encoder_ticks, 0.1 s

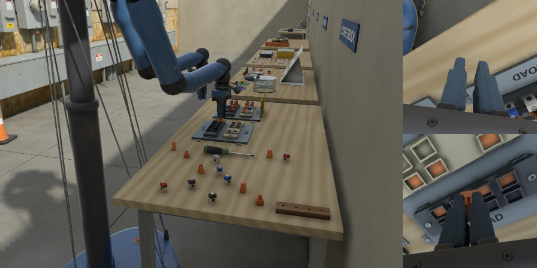R joints -31 19 81 0 -100 -96, 483 28 87, 0 0 -100, -79 -61 0, 9. L joints 16 13 91 0 -104 -91, 500 339 97, 0 1 -100, 97 26 0, 14. Torso joints 818. Base. Camera -138 -1402 564, 32 88 -34, 94 -34 0
1693,2262,2973,2047,909,953,9,2232,2201,3081,2043,864,1008,14,818,0,0,2048

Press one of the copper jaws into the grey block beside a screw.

1659,2336,2855,2048,955,838,0,2232,2201,3081,2044,864,1008,14,818,0,0,2048
